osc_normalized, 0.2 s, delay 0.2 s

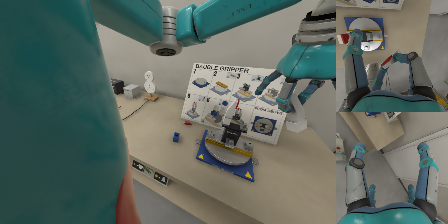R 329 -370 432, 57 50 -66, 73 -67 13, 126, tips 0 -73 123, 72 0 123, 0 72 123, -72 0 123. L 459 122 251, 29 -8 -95, 93 -21 30, 11, tips 0 13 121, 77 0 121, 0 -12 122, -77 0 121. Base. Head 60 33. Camera 121 77 370, 42 72 -54, 86 -51 0

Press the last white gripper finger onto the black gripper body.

[0.000, 0.000, 0.000, 0.000, 0.000, 0.000, -1.00, 0.000, 0.000, 0.000, 0.000, 0.000, 0.000, 0.000, 0.000, 0.000, 0.000, 0.000, 0.000, 0.018, 0.142, 0.036, 0.144, 0.185, 0.333, 1.00, 0.000, 0.000, 0.000, 0.000, 0.000, 0.000, 0.000, 0.000, 0.000, 0.000, 0.000, 0.000, 0.000, 0.000, 0.000, 0.000, 0.000]
